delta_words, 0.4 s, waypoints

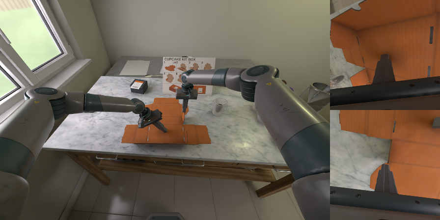R 133 615 614, 0 100 -1, -100 0 3, 0. L 0 654 474, 57 82 0, -82 57 1, 0. Base. Camera 1570, 0 71 71, 100 0 0

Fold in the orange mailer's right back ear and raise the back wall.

R left 7 up 17 near 24 tipaway 3 L left 1 down 10 near 3 tipleft 1 open 1 B500500500
